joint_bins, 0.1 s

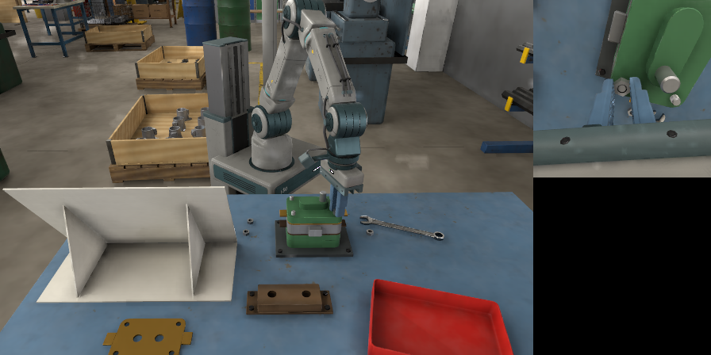R joints 17 22 -17 102 8 57 80, 480 -249 119, 0 0 -100, -89 46 0, 16. Torso joints 432. Base. Camera 837 -902 635, -57 64 -51, 75 66 -1

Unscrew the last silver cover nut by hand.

135 127 136 128 124 128 86 0 128 128 128 128
